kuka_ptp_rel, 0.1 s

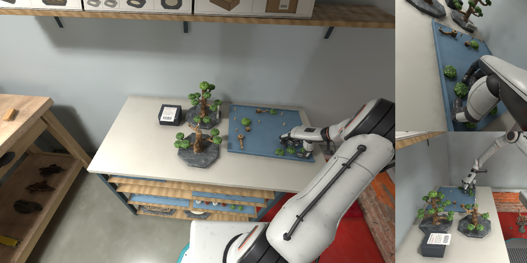R joints 45 47 87 28 66 -138, 566 -322 9, 0 0 -100, 71 71 0, 30, tips 23 31 157, 23 102 158, 9 62 105, -14 57 94, -30 56 84. Torso joints 573. Base. Camera 19 157 786, 65 2 -76, 3 -100 0

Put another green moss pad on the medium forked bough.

PTP_REL {A1 -0.02, A2 0.19, A3 -0.07, A4 0.10, A5 -0.11, A6 -0.06}
GRIP(29.8)
